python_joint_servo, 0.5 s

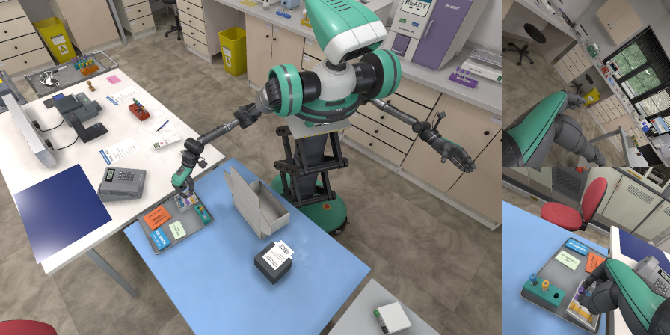R joints -31 15 68 112 40 -67 23, 166 -654 92, 18 11 -98, 36 -93 -4, 2, tips 15 34 124, 16 57 126, 7 45 63, -10 43 56, -22 42 51. L joints -36 14 34 130 50 -14 77, 406 420 223, 90 -44 -6, -43 -89 15, 96, tips 15 12 123, 21 -106 124, 4 -106 125, -13 -107 122, -28 -104 102. Torso joints 243. Base. Camera 922 -552 1070, -64 15 -75, 26 97 -2
right.servo_j([-0.540, 0.260, 1.195, 1.947, 0.705, -1.175, 0.408])
right.gripper.move(0.002)
right.move_thumb(0.015, 0.034, 0.124)
right.move_index(0.016, 0.057, 0.126)
right.move_middle(0.007, 0.045, 0.063)
right.move_ring(-0.010, 0.043, 0.056)
right.move_little(-0.022, 0.042, 0.051)
left.servo_j([-0.630, 0.247, 0.600, 2.270, 0.878, -0.245, 1.348])
left.gripper.move(0.096)
left.move_thumb(0.015, 0.012, 0.123)
left.move_index(0.021, -0.106, 0.124)
left.move_middle(0.004, -0.106, 0.125)
left.move_ring(-0.013, -0.107, 0.122)
left.move_little(-0.028, -0.104, 0.102)
torso.move(0.243)
base.move(0.000, 0.000, 0.000)

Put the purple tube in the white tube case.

right.servo_j([-0.534, 0.318, 1.051, 1.957, 0.306, -1.268, 0.592])
right.gripper.move(0.000)
right.move_thumb(0.016, 0.047, 0.120)
right.move_index(0.018, 0.043, 0.121)
right.move_little(-0.021, 0.041, 0.051)
